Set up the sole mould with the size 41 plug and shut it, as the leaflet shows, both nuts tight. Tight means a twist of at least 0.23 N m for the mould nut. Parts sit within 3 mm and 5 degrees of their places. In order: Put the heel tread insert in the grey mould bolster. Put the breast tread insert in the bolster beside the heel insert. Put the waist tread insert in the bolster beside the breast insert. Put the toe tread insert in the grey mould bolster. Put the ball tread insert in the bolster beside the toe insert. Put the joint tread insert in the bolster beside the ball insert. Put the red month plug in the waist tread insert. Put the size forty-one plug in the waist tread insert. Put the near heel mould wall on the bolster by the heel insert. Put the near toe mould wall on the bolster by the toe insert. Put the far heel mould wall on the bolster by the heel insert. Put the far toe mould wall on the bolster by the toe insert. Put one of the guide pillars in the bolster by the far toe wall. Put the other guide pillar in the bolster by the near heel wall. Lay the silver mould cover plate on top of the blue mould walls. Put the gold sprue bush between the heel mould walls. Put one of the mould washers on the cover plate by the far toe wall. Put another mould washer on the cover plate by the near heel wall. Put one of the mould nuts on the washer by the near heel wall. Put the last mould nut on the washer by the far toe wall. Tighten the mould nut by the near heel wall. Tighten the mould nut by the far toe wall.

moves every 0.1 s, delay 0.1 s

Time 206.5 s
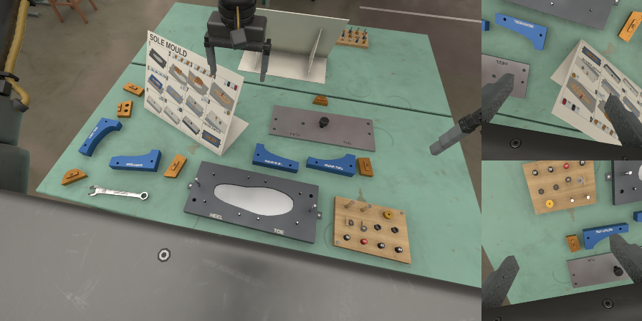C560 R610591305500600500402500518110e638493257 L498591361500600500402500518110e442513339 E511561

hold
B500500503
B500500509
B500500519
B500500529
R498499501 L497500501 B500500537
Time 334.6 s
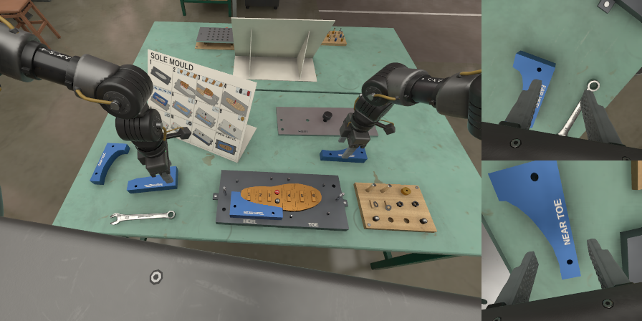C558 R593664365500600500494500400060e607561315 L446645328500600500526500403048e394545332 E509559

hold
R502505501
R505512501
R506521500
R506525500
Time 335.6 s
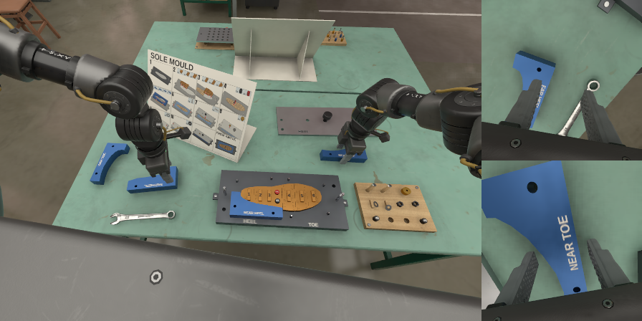C558 R596676365500600500494500400060e603570315 L446645328500600500526500403048e394545332 E509559

hold
R500499500500500500460
R500499500500500500460
R500500500500500500460
R500500500500500500460
R500500500500500500460
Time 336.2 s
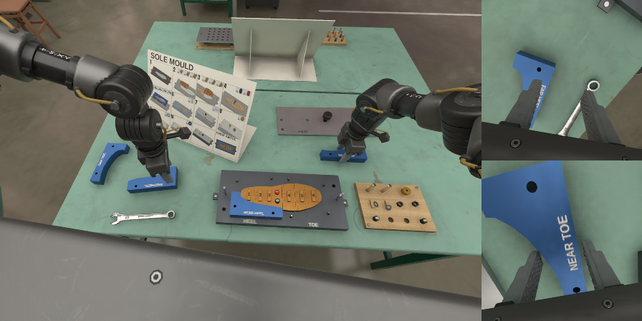C558 R596676365500600500494500400038e603570315 L446645328500600500526500403048e394545332 E509559

R500500500500500500490
R500500500500500500490
R500500500500500500490
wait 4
R500492500
R500483500
R499472499
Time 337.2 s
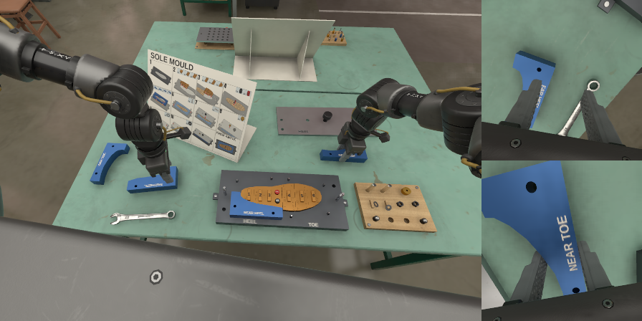C558 R596673365499600500495500400038e604568314 L446645328500600500526500403048e394545332 E509559

R495465493
R483467481
R473474469
R466481460e519481491
R464483458e513483494
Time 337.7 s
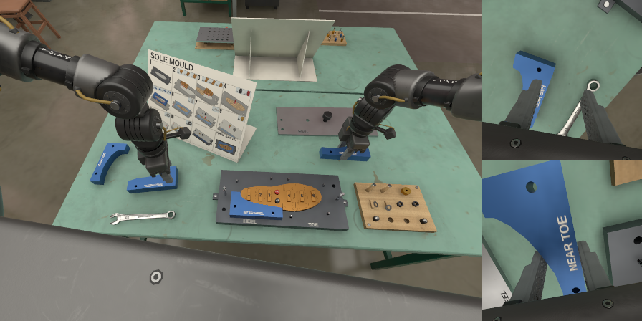C558 R587660354500600500494500400038e614557311 L446645328500600500526500403048e394545332 E509559

R462484457
R461484456
R461484456
R462486456500499500500
R461490456
